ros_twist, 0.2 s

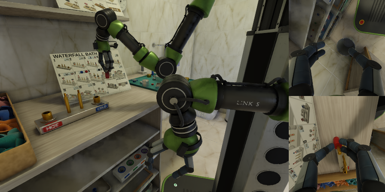R 550 -148 186, -6 3 -100, -84 54 6, 11, tips 0 -14 145, 12 14 146, -12 14 146. L 210 220 -28, 37 0 -93, -93 0 -37, 60, tips 0 39 145, 12 -38 146, -12 -38 146. Base. Camera 190 518 314, 21 -91 -36, -98 -22 -2

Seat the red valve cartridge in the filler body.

right_twist: {linear: {x: 0.110, y: 0.245, z: 0.026}, angular: {x: 0.01, y: -0.01, z: 0.58}}
right_gripper: {position: 0.000}
right_thumb: {thumb_x: 0.000, thumb_y: 0.000, thumb_z: 0.000}
right_index: {index_x: 0.000, index_y: 0.000, index_z: 0.000}
right_middle: {middle_x: 0.000, middle_y: 0.000, middle_z: 0.000}
left_twist: {linear: {x: 0.000, y: 0.000, z: 0.000}, angular: {x: 0.00, y: 0.00, z: 0.00}}
left_gripper: {position: 0.060}
left_thumb: {thumb_x: 0.000, thumb_y: 0.000, thumb_z: 0.000}
left_index: {index_x: 0.000, index_y: 0.000, index_z: 0.000}
left_middle: {middle_x: 0.000, middle_y: 0.000, middle_z: 0.000}
cmd_vel: {linear: {x: 0.000, y: 0.000}, angular: {z: 0.00}}
